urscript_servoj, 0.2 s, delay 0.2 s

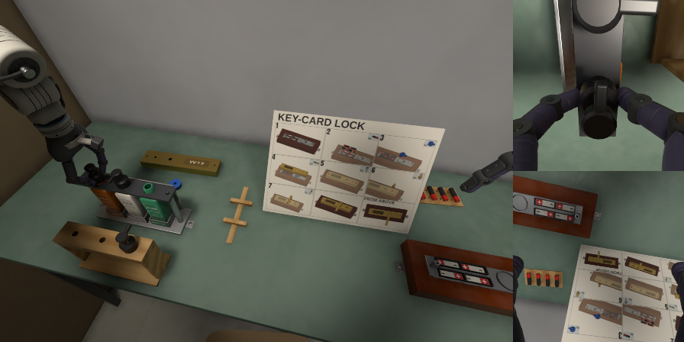R joints -18 138 37 119 -72 43 60, 310 -356 374, 0 0 -100, 0 100 0, 126, tips 0 -74 146, 0 74 147. L joints 106 40 -126 68 -70 21 111, 460 430 173, 0 0 -100, -99 12 0, 26, tips 0 22 146, 0 -21 146. Torso joints 616. Base. Head 3 49. Camera 94 4 633, 66 3 -75, 5 -100 0
servoj([-0.3185, 2.4051, 0.6451, 2.0736, -1.2578, 0.7440, 1.0398]) # right
rq_move(0) # right
set_thumb([0.000, -0.074, 0.146]) # right
set_index([0.000, 0.074, 0.147]) # right
servoj([1.8520, 0.6954, -2.2072, 1.1820, -1.2155, 0.3638, 1.9381]) # left
rq_move(203) # left
set_thumb([0.000, 0.022, 0.146]) # left
set_index([0.000, -0.021, 0.146]) # left
set_torso([0.616])
set_base([0.000, 0.000, 0.0000])
set_head([0.0503, 0.8516])

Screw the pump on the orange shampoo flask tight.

servoj([-0.3193, 2.4046, 0.6451, 2.0743, -1.2572, 0.7428, 1.0405]) # right
servoj([1.8860, 0.6745, -2.2952, 1.1955, -1.1563, 0.4144, 0.9991]) # left
rq_move(233) # left
set_thumb([0.000, -0.001, 0.136]) # left
set_index([0.000, 0.013, 0.130]) # left
set_base([0.000, 0.000, -0.0003])
